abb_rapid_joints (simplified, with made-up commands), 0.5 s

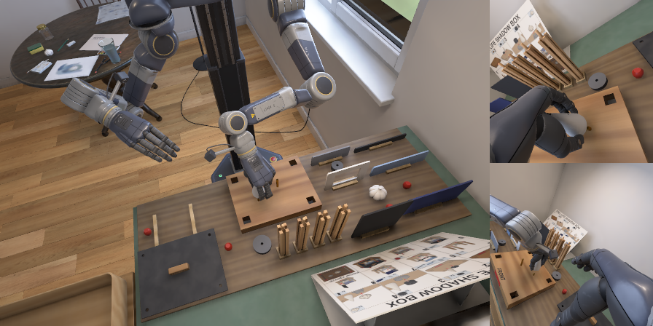R joints 78 47 -42 110 91 -94 -17, 410 -276 1156, 13 39 -91, 78 53 34, 96, tips 15 -12 123, 21 106 124, 4 106 125, -13 107 122, -28 104 102. L joints -3 58 -73 76 17 -96 87, 521 -52 958, 0 1 -100, -95 -32 0, 32, tips 15 -22 124, 24 -69 125, 6 -69 125, -10 -42 56, -22 -42 51. Torso joints 667. Base. Camera 953 -127 1708, -59 7 -80, 27 95 -12
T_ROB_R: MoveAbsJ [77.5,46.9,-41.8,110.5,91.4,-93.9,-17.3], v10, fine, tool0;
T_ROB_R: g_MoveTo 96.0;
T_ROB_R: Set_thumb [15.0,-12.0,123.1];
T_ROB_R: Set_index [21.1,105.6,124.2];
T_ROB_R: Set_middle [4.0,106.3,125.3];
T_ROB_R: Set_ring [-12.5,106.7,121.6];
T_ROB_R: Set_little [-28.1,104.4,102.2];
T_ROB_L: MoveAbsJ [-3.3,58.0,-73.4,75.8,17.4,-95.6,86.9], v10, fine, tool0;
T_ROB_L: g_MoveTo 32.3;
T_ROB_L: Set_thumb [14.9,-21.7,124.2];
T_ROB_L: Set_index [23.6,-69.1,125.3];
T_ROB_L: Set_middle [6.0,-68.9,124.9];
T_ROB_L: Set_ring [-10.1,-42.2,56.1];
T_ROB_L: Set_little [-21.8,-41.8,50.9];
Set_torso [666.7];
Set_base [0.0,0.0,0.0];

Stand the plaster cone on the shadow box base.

T_ROB_R: MoveAbsJ [77.5,47.0,-41.8,110.4,91.5,-93.9,-17.3], v10, fine, tool0;
T_ROB_L: MoveAbsJ [-2.8,55.4,-75.7,73.8,16.0,-89.4,85.9], v80, fine, tool0;
T_ROB_L: g_MoveTo 17.7;
T_ROB_L: Set_thumb [17.1,-41.2,119.6];
T_ROB_L: Set_index [22.7,-58.7,123.1];
T_ROB_L: Set_middle [6.4,-59.6,122.0];
T_ROB_L: Set_ring [-10.6,-41.8,56.8];
T_ROB_L: Set_little [-21.5,-41.8,50.8];
Set_base [-0.2,-0.2,0.0];
